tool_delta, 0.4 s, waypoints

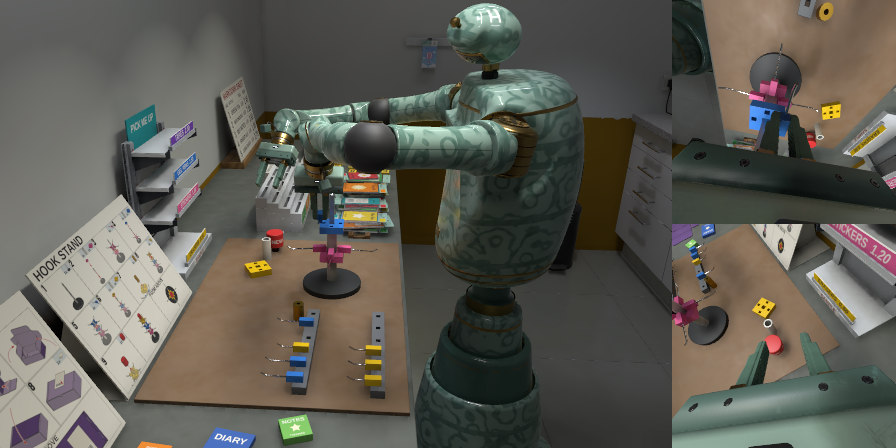R -196 553 1652, -26 71 -66, -93 0 38, 45. L -36 523 1334, 1 97 25, -100 -1 6, 13. Base. Camera 1549, 0 38 92, 100 0 0

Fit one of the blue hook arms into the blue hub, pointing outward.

R500500500 L497475507500499499487 B500500500
